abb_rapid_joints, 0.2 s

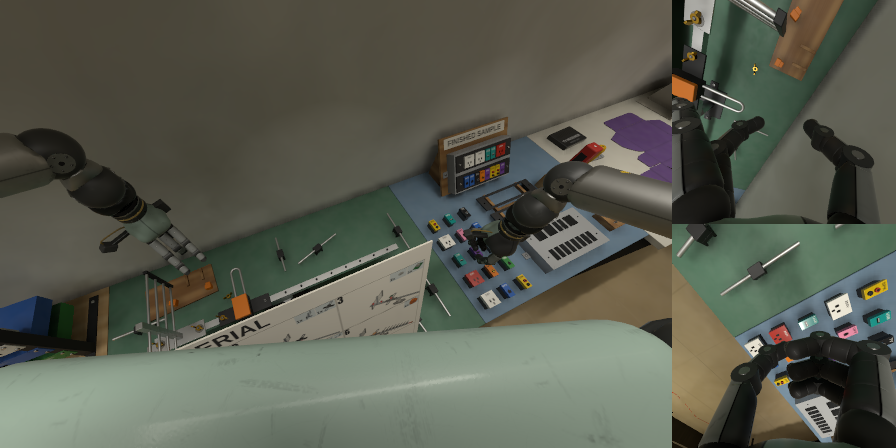R joints 66 78 -91 109 -67 -12 122, 390 -436 184, 0 1 -100, 100 -7 0, 0, tips 0 0 145, 23 11 108, 0 11 108, -23 11 108. L joints 106 70 -124 111 -67 -1 -7, 450 391 266, 4 -5 -100, 73 69 0, 45, tips 0 32 145, 23 -99 132, 0 -30 146, -23 -101 131. Torso joints 935. Base. Camera 122 -4 847, 52 -4 -85, -7 -100 0
T_ROB_R: MoveAbsJ [65.5,77.9,-91.4,108.5,-67.1,-12.2,122.1], vmax, fine, tool0;
T_ROB_R: g_MoveTo 0.0;
T_ROB_R: Set_thumb [0.0,0.0,144.7];
T_ROB_R: Set_index [23.0,10.6,108.5];
T_ROB_R: Set_middle [0.0,11.1,108.5];
T_ROB_R: Set_ring [-23.0,11.0,108.1];
T_ROB_L: MoveAbsJ [106.1,69.8,-124.3,111.3,-66.6,-1.1,-7.2], vmax, fine, tool0;
T_ROB_L: g_MoveTo 45.0;
T_ROB_L: Set_thumb [0.0,32.3,144.9];
T_ROB_L: Set_index [23.0,-99.4,132.0];
T_ROB_L: Set_middle [0.0,-30.4,146.3];
T_ROB_L: Set_ring [-23.0,-101.1,130.6];
Set_torso [935.2];
Set_base [0.0,0.0,0.0];

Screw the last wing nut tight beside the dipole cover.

T_ROB_R: MoveAbsJ [65.6,78.0,-91.3,108.6,-67.2,-12.2,122.1], vmax, fine, tool0;
T_ROB_R: Set_thumb [0.0,0.1,145.1];
T_ROB_R: Set_index [23.0,11.0,108.7];
T_ROB_R: Set_middle [0.0,11.0,108.6];
T_ROB_R: Set_ring [-23.0,11.1,108.0];
T_ROB_L: MoveAbsJ [97.7,69.0,-123.2,108.2,-59.1,-2.5,-28.4], vmax, fine, tool0;
T_ROB_L: g_MoveTo 45.5;
T_ROB_L: Set_thumb [0.0,32.8,145.0];
T_ROB_L: Set_index [23.0,-102.0,129.5];
T_ROB_L: Set_middle [0.0,-30.4,146.4];
T_ROB_L: Set_ring [-23.0,-103.3,129.2];
Set_torso [934.0];
